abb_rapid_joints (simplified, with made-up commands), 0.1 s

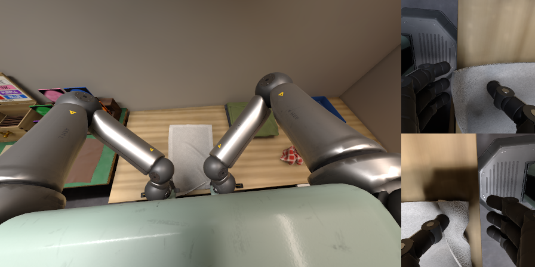R joints 82 5 -132 133 -66 -39 35, 232 -91 791, 10 -1 -100, -100 0 -10, 48, tips 0 -34 145, 23 32 147, 0 32 147, -23 32 146. L joints 79 16 -131 136 -68 -44 27, 230 124 793, 10 0 -100, 100 -1 10, 48, tips 0 34 145, 23 -31 147, 0 -32 146, -23 -31 146. Torso joints 771. Base. Head -5 58. Camera 123 -6 1483, 52 -5 -85, -9 -100 0
T_ROB_R: MoveAbsJ [82.0,5.3,-132.0,133.0,-65.7,-38.6,34.5], v10, fine, tool0;
T_ROB_R: g_MoveTo 48.4;
T_ROB_R: Set_thumb [0.0,-34.1,144.7];
T_ROB_R: Set_index [23.0,31.9,146.7];
T_ROB_R: Set_middle [0.0,32.0,146.8];
T_ROB_R: Set_ring [-23.0,32.0,146.4];
T_ROB_L: MoveAbsJ [78.9,15.6,-130.8,136.3,-68.0,-43.6,27.4], v10, fine, tool0;
T_ROB_L: g_MoveTo 48.0;
T_ROB_L: Set_thumb [0.0,33.8,144.9];
T_ROB_L: Set_index [23.0,-31.2,146.7];
T_ROB_L: Set_middle [0.0,-31.9,146.2];
T_ROB_L: Set_ring [-23.0,-31.4,146.3];
Set_torso [771.3];
Set_base [0.0,0.0,0.0];
Set_head [-4.9,58.1];

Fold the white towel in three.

T_ROB_R: MoveAbsJ [82.0,5.7,-131.8,133.1,-65.4,-38.2,34.0], v20, fine, tool0;
T_ROB_R: g_MoveTo 49.0;
T_ROB_R: Set_thumb [0.0,-34.4,144.6];
T_ROB_R: Set_index [23.0,32.8,146.1];
T_ROB_R: Set_middle [0.0,31.8,146.8];
T_ROB_R: Set_ring [-23.0,32.6,147.0];
T_ROB_L: MoveAbsJ [78.8,15.7,-130.7,136.5,-67.9,-43.2,27.4], v30, fine, tool0;
T_ROB_L: g_MoveTo 48.2;
T_ROB_L: Set_thumb [0.0,34.5,144.3];
T_ROB_L: Set_index [23.0,-31.8,146.7];
T_ROB_L: Set_middle [0.0,-32.7,146.0];
T_ROB_L: Set_ring [-23.0,-31.9,146.5];
Set_base [-0.1,0.1,0.0];
